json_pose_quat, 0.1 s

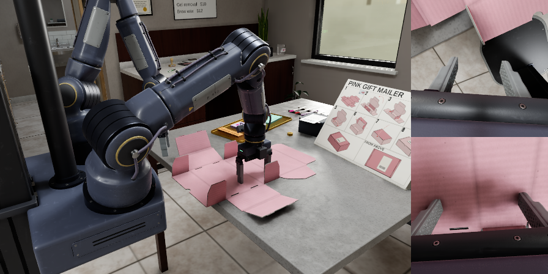R 544 -52 15, 0 0 -100, 100 1 0, 109. L 306 136 112, 7 1 -100, -50 -87 -4, 60. Base. Camera -94 -783 545, 48 79 -37, 84 -53 -4
{"right": {"position": [0.544, -0.052, 0.015], "rotation": [0.000, 0.704, 0.710, 0.000], "gripper": 0.109}, "left": {"position": [0.306, 0.136, 0.112], "rotation": [0.012, -0.965, 0.259, -0.035], "gripper": 0.060}, "base": [0.000, 0.000, 0.000]}

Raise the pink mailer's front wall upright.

{"right": {"position": [0.543, -0.052, 0.009], "rotation": [0.000, 0.704, 0.711, -0.001], "gripper": 0.110}, "left": {"position": [0.310, 0.100, 0.113], "rotation": [0.033, -0.922, 0.383, -0.050]}}
